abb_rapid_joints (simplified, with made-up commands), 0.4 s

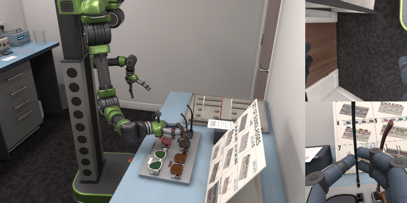R joints 63 10 92 90 -87 8, 516 -609 1012, 96 -27 5, -27 -96 3, 0, tips 0 -8 145, 12 8 145, -12 8 146. L joints -3 -47 142 0 -103 -12, 234 192 821, 51 -16 -84, -82 20 -53, 126, tips 0 75 145, 12 -74 147, -12 -74 147. Torso joints 595. Base. Camera 461 -1623 1652, -7 89 -44, 100 7 -2
T_ROB_R: MoveAbsJ [63.0,9.6,91.8,90.4,-87.1,8.1], v10, fine, tool0;
T_ROB_R: g_MoveTo 0.0;
T_ROB_R: Set_thumb [0.0,-8.0,145.1];
T_ROB_R: Set_index [11.5,8.4,145.3];
T_ROB_R: Set_middle [-11.5,7.7,146.1];
T_ROB_L: MoveAbsJ [-3.2,-46.6,142.2,0.4,-103.4,-11.6], v10, fine, tool0;
T_ROB_L: g_MoveTo 126.1;
T_ROB_L: Set_thumb [0.0,75.2,145.4];
T_ROB_L: Set_index [11.5,-74.1,146.5];
T_ROB_L: Set_middle [-11.5,-74.1,146.5];
Set_torso [594.8];
Set_base [0.0,0.0,0.0];

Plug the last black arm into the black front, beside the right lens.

T_ROB_R: MoveAbsJ [62.6,9.5,91.4,90.2,-86.3,7.7], v10, fine, tool0;
T_ROB_R: g_MoveTo 0.2;
T_ROB_R: Set_thumb [0.0,3.5,139.7];
T_ROB_R: Set_index [11.5,-0.7,141.5];
T_ROB_R: Set_middle [-11.5,-2.2,141.7];
Set_base [0.0,0.1,0.0];
